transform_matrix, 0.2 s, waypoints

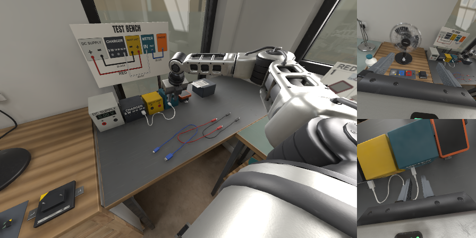R 549 -367 89, 35 -8 -94, -21 -98 0, 25. L 209 368 437, 92 -26 -29, -27 -96 2, 110. Base. Head -39 41. Camera 106 -52 422, 59 -47 -66, -63 -78 0
right matrix: 0.915 -0.206 0.346 0.549 -0.191 -0.979 -0.076 -0.367 0.355 0.003 -0.935 0.089; gripper: 0.025
left matrix: 0.286 -0.267 0.920 0.209 -0.063 -0.964 -0.260 0.368 0.956 0.017 -0.293 0.437; gripper: 0.110
base: 0.000 0.000 0.000
head: -0.675 0.719

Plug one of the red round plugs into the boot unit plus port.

right matrix: 0.749 -0.602 0.278 0.488 -0.565 -0.799 -0.208 -0.395 0.347 -0.001 -0.938 0.089; gripper: 0.022
left matrix: 0.287 -0.267 0.920 0.210 -0.063 -0.964 -0.260 0.368 0.956 0.017 -0.293 0.437
base: -0.001 0.000 0.000
head: -0.673 0.718
